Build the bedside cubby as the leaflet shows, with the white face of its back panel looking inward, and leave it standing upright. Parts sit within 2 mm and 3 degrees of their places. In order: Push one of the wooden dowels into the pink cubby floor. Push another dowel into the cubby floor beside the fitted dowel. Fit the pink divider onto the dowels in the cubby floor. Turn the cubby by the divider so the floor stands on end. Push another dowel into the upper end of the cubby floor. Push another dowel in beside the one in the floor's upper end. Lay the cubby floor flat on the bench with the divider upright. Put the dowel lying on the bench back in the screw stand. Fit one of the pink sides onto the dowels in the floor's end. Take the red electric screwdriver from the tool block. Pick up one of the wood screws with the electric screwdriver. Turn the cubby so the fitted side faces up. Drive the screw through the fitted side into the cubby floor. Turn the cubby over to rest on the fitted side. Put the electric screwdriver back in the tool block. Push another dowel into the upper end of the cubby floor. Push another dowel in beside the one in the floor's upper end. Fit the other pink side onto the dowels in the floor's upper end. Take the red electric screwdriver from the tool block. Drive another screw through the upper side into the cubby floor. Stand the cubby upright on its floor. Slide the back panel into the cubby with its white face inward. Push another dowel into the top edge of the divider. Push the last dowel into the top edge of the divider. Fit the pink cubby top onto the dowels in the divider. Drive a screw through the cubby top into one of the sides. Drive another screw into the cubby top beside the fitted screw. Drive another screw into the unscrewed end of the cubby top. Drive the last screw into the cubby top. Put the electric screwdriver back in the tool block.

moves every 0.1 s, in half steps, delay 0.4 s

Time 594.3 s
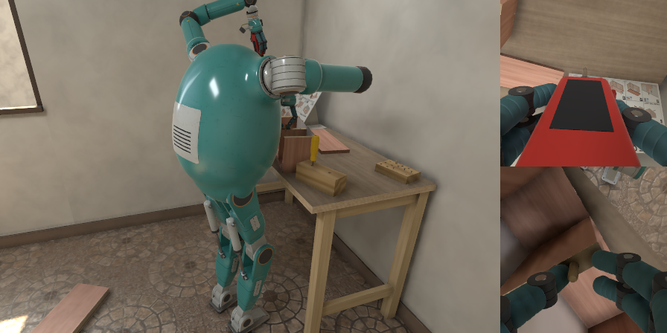C524 R535598579499600501408499540016t500482645i512515647m488515646e595541532 L510523666523595522455490589035t500526644i512474646m488474646e427494649

R494494501t500515495i500490497m500491497
R496466502i500494498
R499442502t500497502i500510503m500508503
R503446500t500490505i500511504
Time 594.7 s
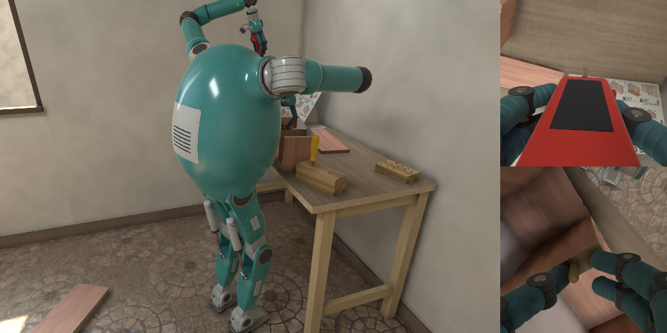C524 R535598579499600500409499540009t500483644i512509644m488510645e595542533 L510523667523595522455490589035t500526644i512474646m488474646e427494650

R504476498t500491504i500509503m500509503
R503496500
hold
hold
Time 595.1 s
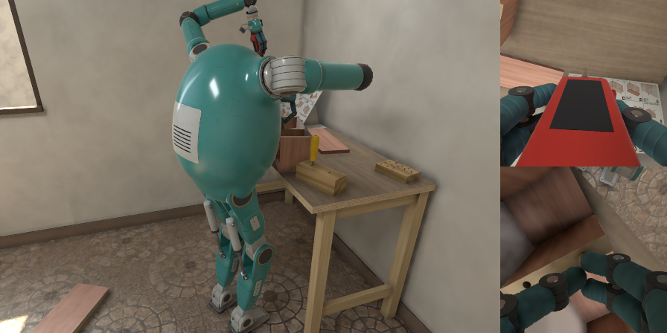C524 R535590579498600501408497540002t500490643i512509645m488509645e595536532 L510523667523595522455490589035t500526644i512474646m488474646e426494649

R497526500
R497552500500500497500
R497562500
R494554501500500497500
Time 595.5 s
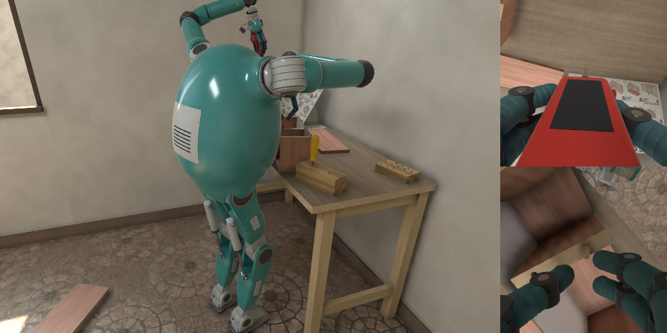C524 R535588579497600501408497540014t500484645i512515647m488515646e595536532 L510523667523595522455490589035t500526644i512474646m488474646e426494649

R498510499
R501480498i500500501
R503470500
R503478500
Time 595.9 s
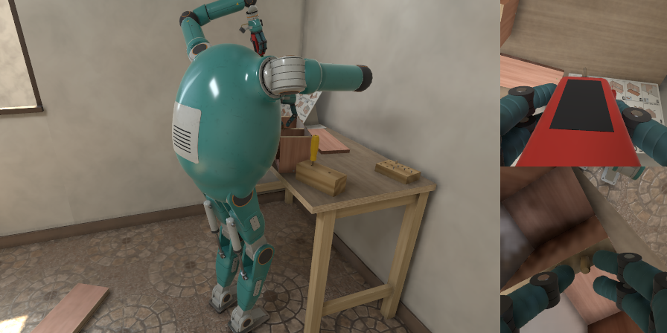C524 R534598579499600501408499540014t500484645i512515646m488515646e594542533 L510523667523595522455490589035t500526644i512474646m488474646e426494649

hold
hold
hold
R499500502500484500500
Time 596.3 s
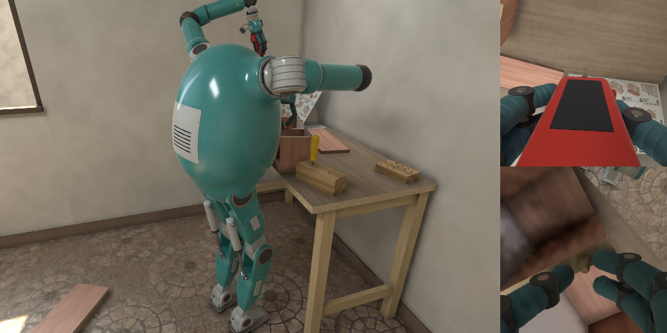C524 R535594579499600500408499540014t500484645i512515647m488515646e595539533 L510523667523595522455490589035t500526644i512474646m488474646e426494649

R499500502500470500500
R498496499500464500500
R498494499499462502500
R499492502499462502500
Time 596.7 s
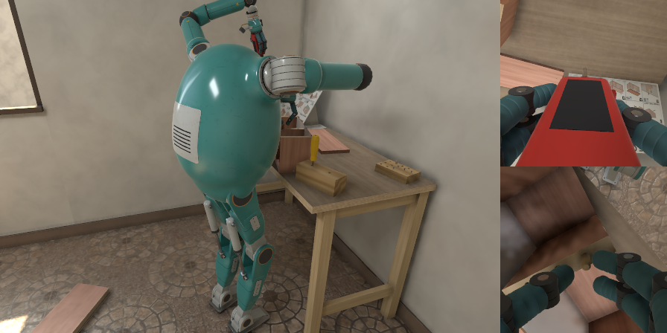C524 R535594579499600500408499539014t500484645i512515647m488515646e595539533 L510523667523595522455490589035t500526644i512474646m488474646e426494649

R499490502500464500500
R499488502500464500500
R498488499500464500500
R498492499500464500500
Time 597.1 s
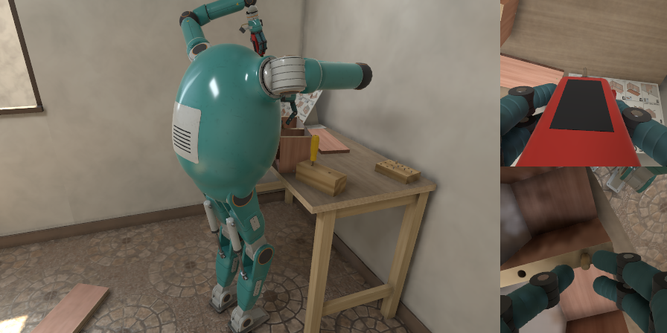C524 R535593579499600500401499512014t500484645i512515647m488515646e594538533 L510523667523595522455490589035t500526644i512474646m488474646e426494649

R498496499500464500500
R492498494500462500500
R486500489500462500500
R484502487501462498500
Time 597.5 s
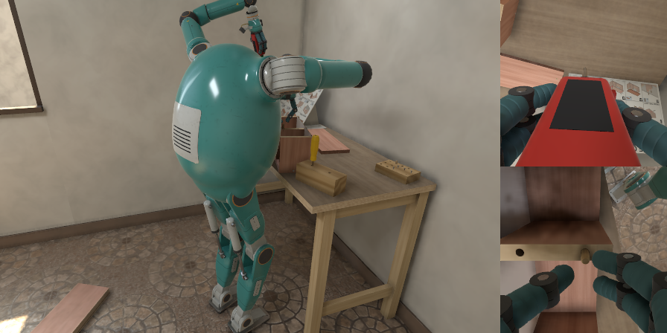C524 R534590579499600500402499481014t500484645i512515647m488515646e594536534 L510523667523595522455490589035t500526644i512474646m488474646e426494649

R484504487500464497500
R491506492498478499500
R497504497500492500500
hold
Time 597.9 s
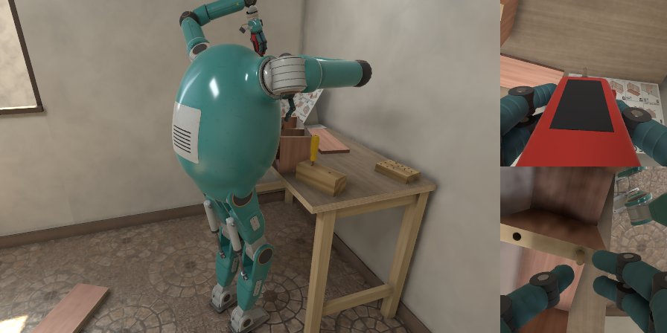C524 R532590578499600500410499457014t500484645i512515647m488515646e594536535 L510523667523595522455490589035t500526644i512474646m488474646e426494649

hold
R500502500
hold
hold
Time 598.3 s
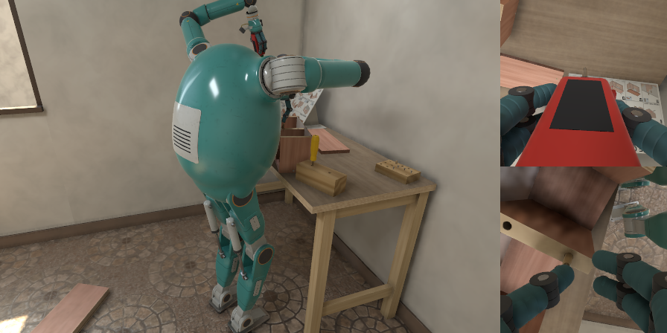C524 R531591576500600500417500444014t500484645i512515647m488515646e593537535 L510523667523595522455490589035t500526644i512474646m488474646e426494649

hold
R500508500
R500516500
R500518500
R502518501
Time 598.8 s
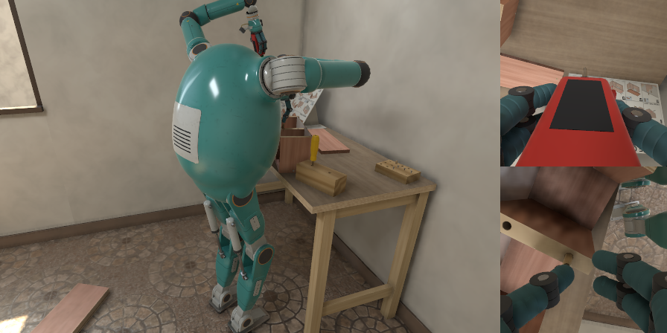C524 R531591576500600500417500445014t500484645i512515647m488515646e593537535 L510523667523595522455490589035t500526644i512474646m488474646e426494649

R500522500
R497526497t500498502
R497530497
R497532497t500496503
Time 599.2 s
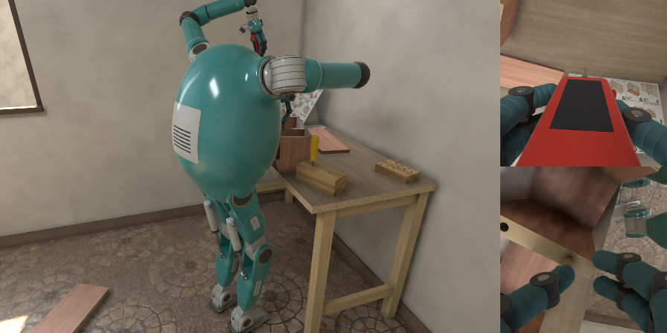C524 R531593577501600501417501445012t500486644i512515647m488515646e593538535 L510523667523595522455490589035t500526644i512474646m488474646e426494649

R495536496
R494538495t500494504
R494534495t500493505
R494532495t500492505
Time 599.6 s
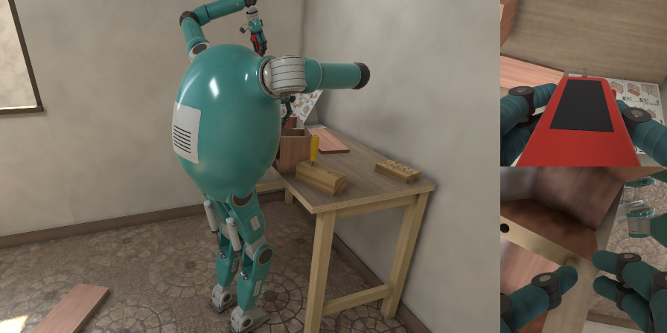C524 R531595577502600501417502445011t500487643i512515647m488515646e593539535 L510523667523595522455490589035t500526644i512474646m488474646e427494649

Rt500491506
hold
R495526496t500490507
R497504497t500489507
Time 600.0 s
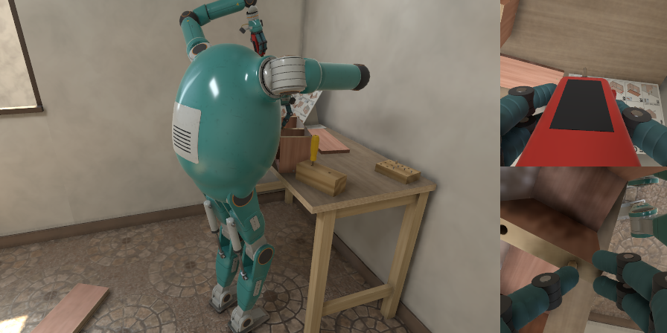C524 R531596577502600502416503445010t500487643i512515647m488515646e593540535 L510523667523595522455490589035t500526644i512474646m488474646e427494649

R504480498499500502500t500489506
R534468497500504500500t500490504
R566464492499508502500t500500499
R594482486497512503500t500506497
R612500483497516503500t500507496
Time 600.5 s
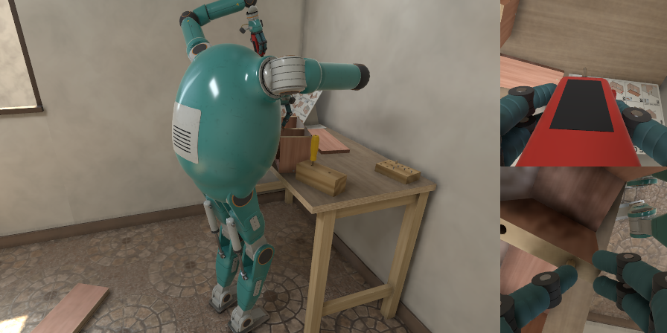C524 R531594577502600501417502445018t500480649i512515647m488515646e593539535 L510523667523595522455490589035t500526644i512474646m488474646e427494650

R619510481496516502500
R619514481496516502500
R617520479499516502500
R617524479499516502500
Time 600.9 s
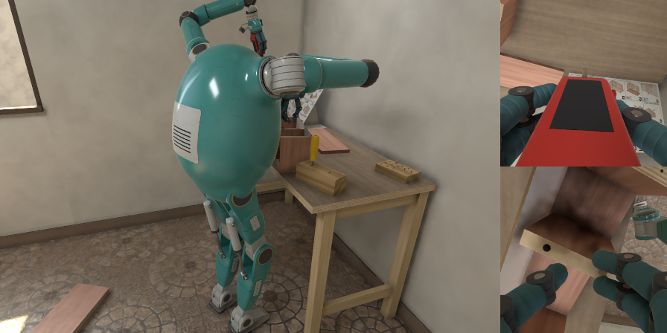C524 R551590574501600500412501453016t500482647i512515647m488515646e602535520 L510523667523595522455490589035t500526644i512474646m488474646e426494649

R617528479497516500500
R614530480498514499500e505500450
R614534480500514500500e504502457
R613536478500516500500e502508466
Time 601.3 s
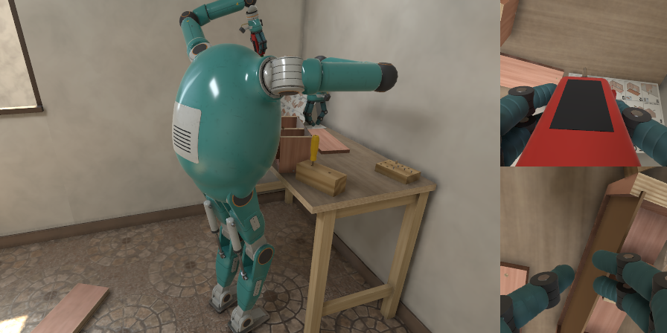C524 R574594571499600498407499462014t500484645i512515647m488515646e606536502 L510523667523595522455490589035t500526644i512474646m488474646e426494649

R611540477500516500500
R613538478501516498500
R611540477501516498500
R611542477501516498500
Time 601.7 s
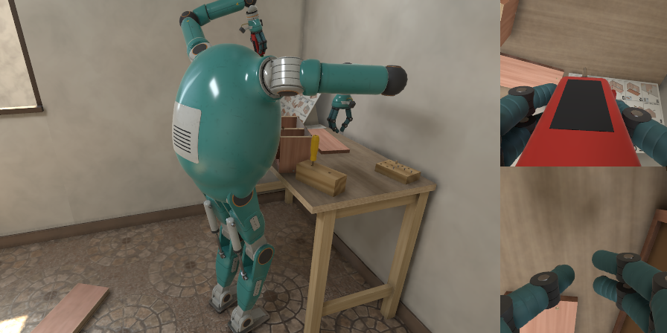C524 R602602565498600497403497475014t500484645i512515647m488515646e607538492 L510523667523595522455490589035t500526644i512474646m488474646e427494650

R611542477501514498500
R609540478503514497500
R596536480503514497500
R582532482503512497500
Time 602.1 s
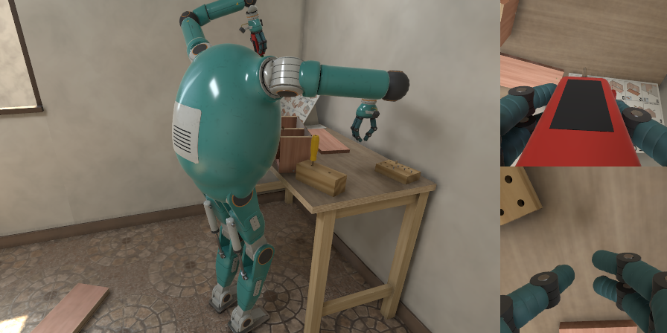C524 R627610560498600498401497486014t500484645i512515647m488515646e607541490 L510523667523595522455490589035t500526644i512474646m488474646e426494649

R563526486503510497500
R546518491503508497500
R524510496
hold
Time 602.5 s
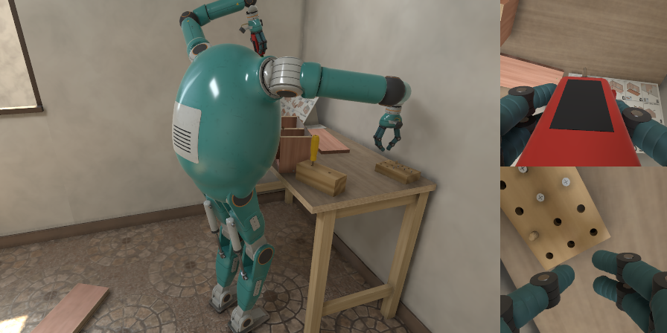C524 R649619555498600499400498496014t500484645i512515647m488515646e606546496 L510523667523595522455490589035t500526644i512474646m488474646e426494649

R500500500
hold
hold
R503522503
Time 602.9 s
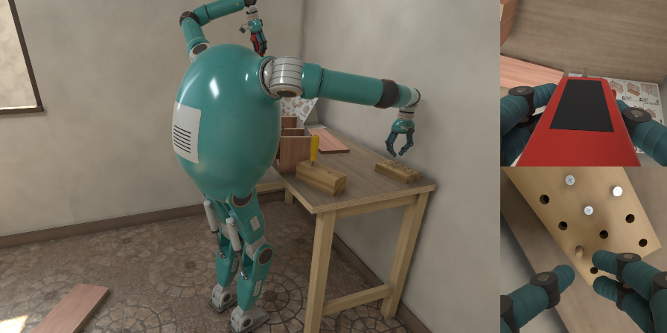C524 R655621554499600500400499500014t500484645i512515647m488515646e605548500 L510523667523595522455490589035t500526644i512474646m488474646e426494649

R506544502
R503546503
R503532503
R503516500
R498506499
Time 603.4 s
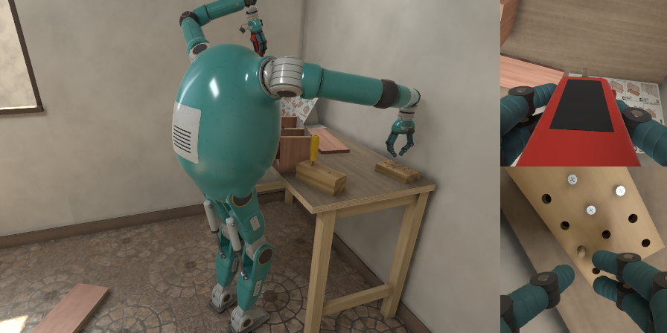C524 R655626554499600500400499500014t500484645i512515647m488515646e604550502 L510523667523595522455490589035t500526644i512474646m488474646e427494650

hold
Ri500501500
R501502498498498499500
hold
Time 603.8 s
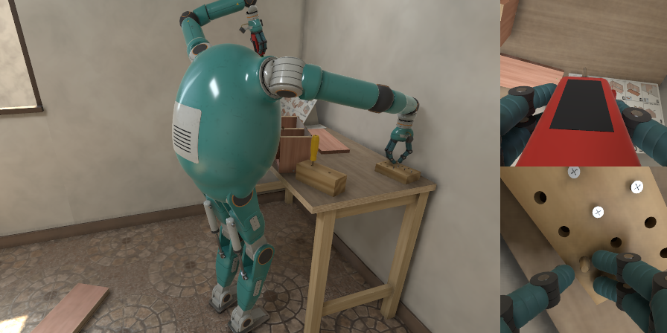C524 R656630555500600500400500500013t500484645i512514647m488515646e604553504 L510523667523595522455490589035t500526644i512474646m488474646e426494649

R500502500500500500500
Ri500501500
Rt500504500i500497500m500496500
R500500500t500505500i500496500
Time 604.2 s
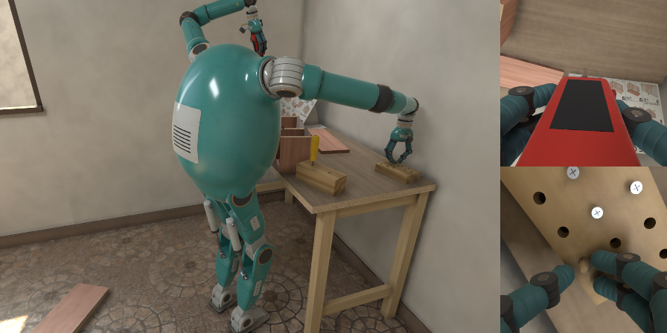C524 R656630554500600500400500499014t500484645i512514646m488515646e604553504 L510523667523595522455490589035t500526644i512474646m488474646e427494650

Ri500496500m500495500
R500500500t500499500i500495500m500495500
Rt500499500i500496500m500495500
Ri500495500m500501500
Rt500501500i500499500m500500499
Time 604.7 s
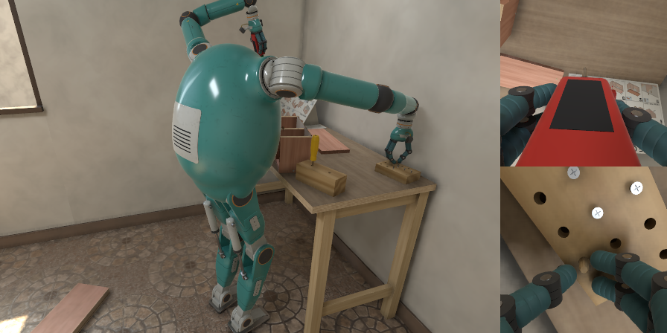C524 R656630555500600500400500499007t500487646i512511646m488512646e604553504 L510523667523595522455490589035t500526644i512474646m488474646e427494650

R500500500t500505498i500498499m500498499
Rt500507498i500497498m500495499
Rt500506498m500496499
R500498500t500504498i500496498m500497499
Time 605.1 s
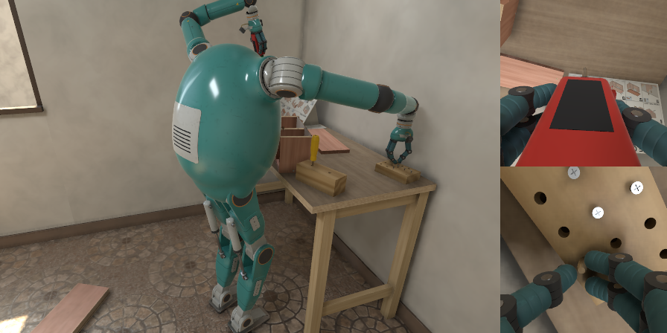C524 R656630554500600500400500499006t500486646i512508647m488509646e604553504 L510523667523595522455490589035t500526644i512474646m488474646e427494650

R500496500t500504498i500494498m500497499
R500496500
Rt500503499
R500498500
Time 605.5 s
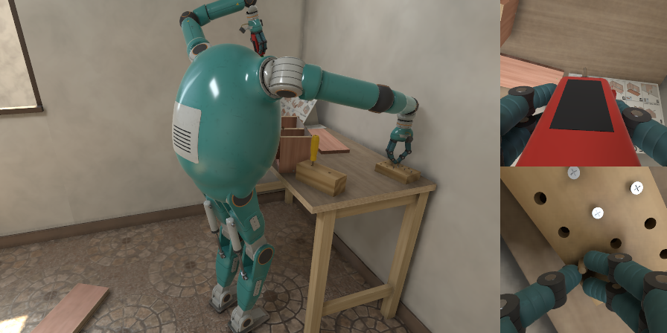C524 R656630554500600500400500499000t500490644i512509646m488505645e604553504 L510523667523595522455490589035t500526644i512474646m488474646e427494650

hold
hold
hold
R500498500
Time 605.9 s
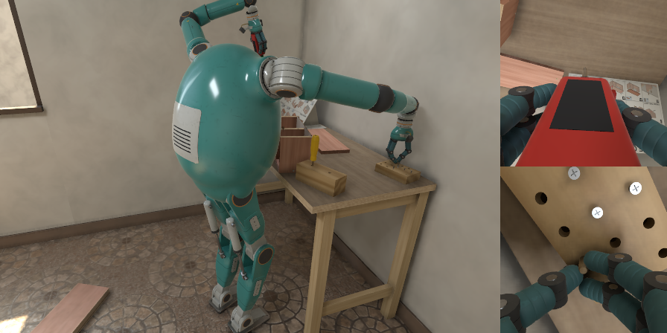C524 R656629554500600500400500499000t500491644i512508646m488503644e604552504 L510523667523595522455490589035t500526644i512474646m488474646e427494650

R500494500
R500492500
R500490500
R500488500e504486495
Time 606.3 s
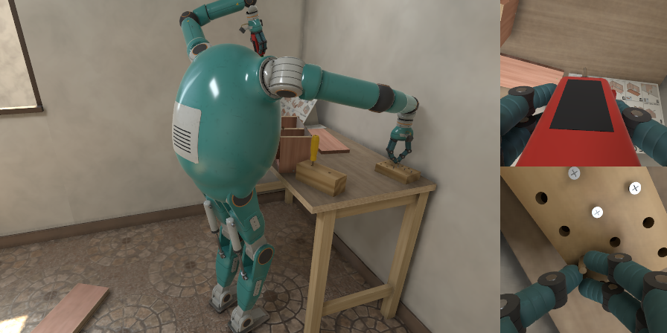C524 R656629554500600500400500499000t500490644i512508646m488503644e604552504 L510523667523595522455490589035t500526644i512474646m488474646e427494650

R500486500e504486495
Re501492496
hold
hold
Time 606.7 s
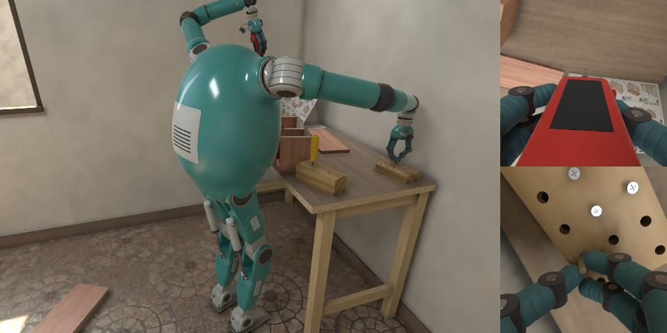C524 R656627555500600500400500499000t500490644i512508646m488503644e604550503 L510523667523595522455490589035t500526644i512474646m488474646e427494650

hold
hold
hold
hold
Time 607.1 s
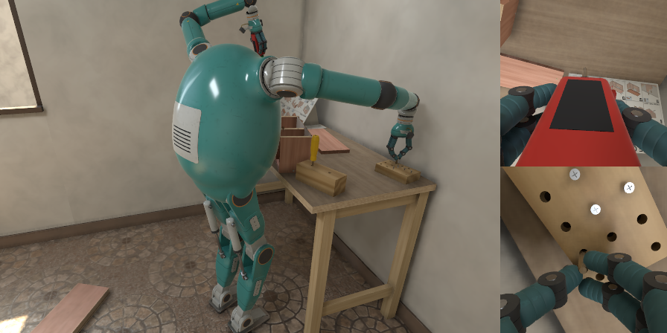C524 R656626555500600500400500499000t500490644i512508646m488503644e605549503 L510523667523595522455490589035t500526644i512474646m488474646e427494650

R498480499
R492462501
R464454509499496502500
R432458520496494505500
R412456526495492506500
R400454527496492507500t500505499i500492497m500499500
R396456529498492506500t500506498i500491496m500498499
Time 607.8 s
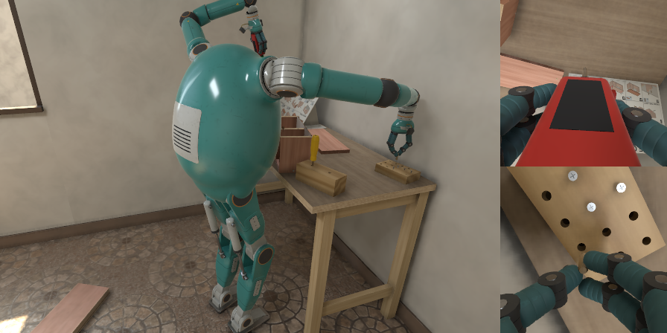C524 R652619556500600499400500498000t500490644i512508646m488503644e606546499 L510523667523595522455490589035t500526644i512474646m488474646e427494650

R395456528496490505500t500508497i500490496m500497499
R395456528495490506500t500509496i500489495m500496498e499476507
R395456528498492506500t500510495i500488494m500495498
R395458528498492506500t500510495i500487494
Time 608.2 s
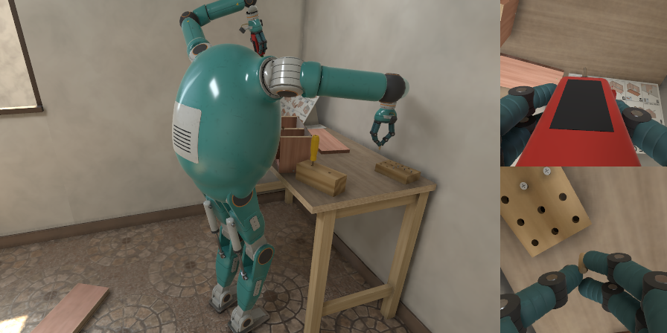C524 R628608562496600497400496491000t500491645i512508646m488502644e607542494 L510523667523595522455490589035t500526644i512474646m488474646e427494650

R395464528498490506500t500508496i500488494m500497498
R394464529498490506500t500507497i500489495m500498499
R392464528499492504500t500502499i500492497m500502501
R390468527497492503500i500493497
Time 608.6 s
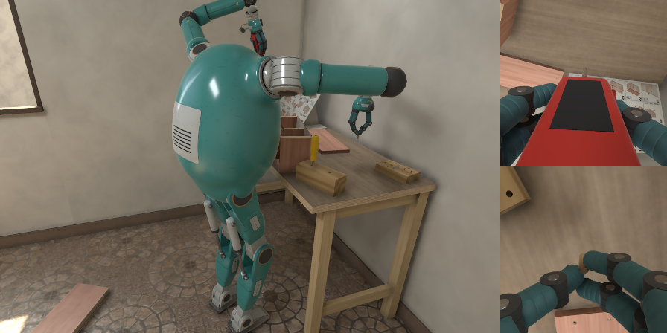C524 R608599568493600494401493486000t500492644i512508646m488501644e607537496 L510523667523595522455490589035t500526644i512474646m488474646e426494649

R390472527497492503500e491488555
R390480527499492504500e488490560
R393486527499492504500
R404494523500492503500
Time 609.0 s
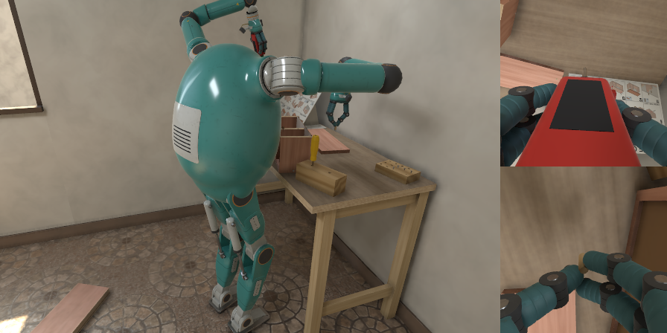C524 R584592574491599493403490479000t500491644i512508646m488502644e606536505 L510523667523595522455490589035t500526644i512474646m488474646e426494649

R418502518500492503500
R435504514
R453502511502496501500
R475502505
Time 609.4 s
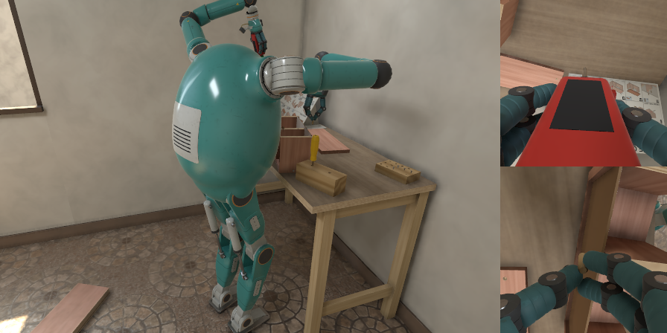C524 R561588580490599492404488473000t500491644i512508646m488502644e602535518 L510523667523595522455490589035t500526644i512474646m488474646e427494650

hold
hold
hold
hold
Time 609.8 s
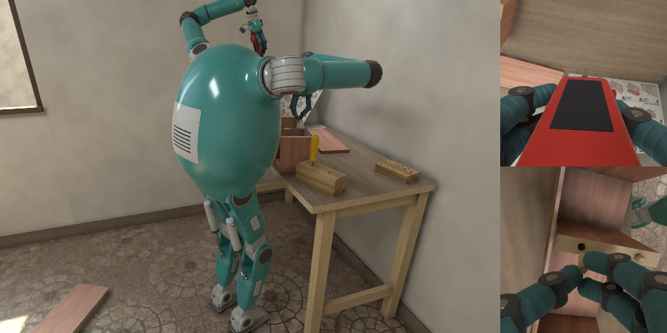C524 R550589582489599492405487470000t500491644i512508646m488502644e599536525 L510523667523595522455490589035t500526644i512474646m488474646e427494650

R501506496505500494500
R500512490513500487500
R500514490512500489500
R499514494507500495500
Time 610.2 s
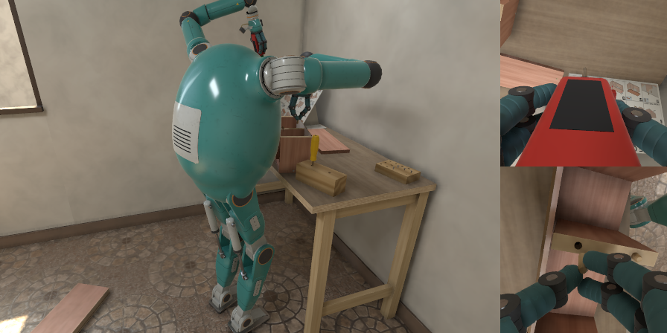C524 R550589582490599492405488470000t500491644i512508646m488502644e599536525 L510523667523595522455490589035t500526644i512474646m488474646e427494650

R498510499503500497500
R500504500
R500498500500500500500
hold
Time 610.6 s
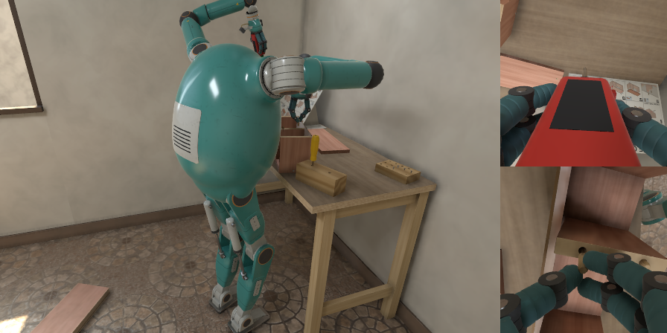C524 R550592580496600499405496469000t500491644i512508646m488502644e600536523 L510523667523595522455490589035t500526644i512474646m488474646e426494649

hold
hold
R500502500
R500504497
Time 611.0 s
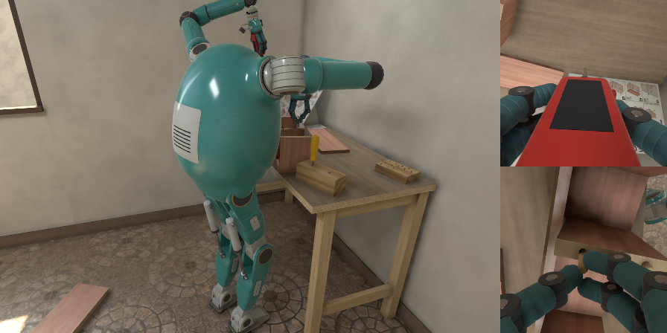C524 R550592580497600500405497469000t500491644i512508646m488502644e600536523 L510523667523595522455490589035t500526644i512474646m488474646e427494650

R500504497
R498504499
hold
R500502500
R500502500
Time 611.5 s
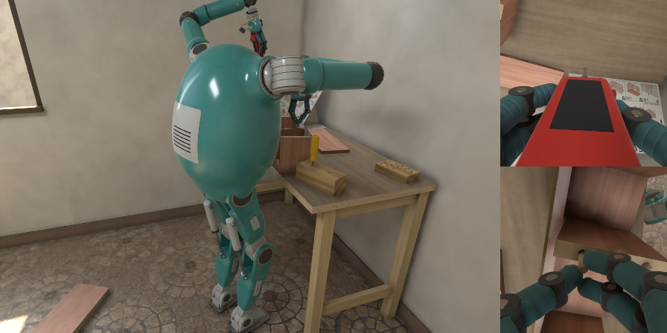C524 R550593580497600499405497469000t500491644i512508646m488502644e600537523 L510523667523595522455490589035t500526644i512474646m488474646e427494650

R500504500
hold
R500502500
R500502500
